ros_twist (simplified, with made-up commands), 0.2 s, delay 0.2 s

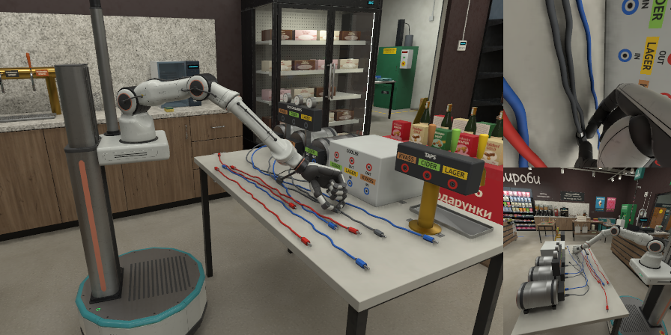R 747 -593 815, 11 -78 -62, 97 23 -11, 0, tips 25 52 155, 26 82 158, 9 61 97, -14 57 87, -30 57 78. Base. Camera 120 -1594 1362, 27 91 -32, 96 -29 -1

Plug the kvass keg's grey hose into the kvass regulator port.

twist: {linear: {x: 0.013, y: 0.010, z: 0.094}, angular: {x: 0.04, y: -0.25, z: 0.32}}
gripper: {position: 0.012}
thumb: {thumb_x: -0.007, thumb_y: -0.081, thumb_z: 0.023}
index: {index_x: -0.014, index_y: 0.085, index_z: 0.023}
middle: {middle_x: 0.000, middle_y: 0.005, middle_z: 0.026}
ring: {ring_x: 0.003, ring_y: 0.000, ring_z: 0.006}
little: {little_x: 0.000, little_y: -0.011, little_z: 0.013}
cmd_vel: {linear: {x: 0.000, y: 0.000}, angular: {z: 0.00}}
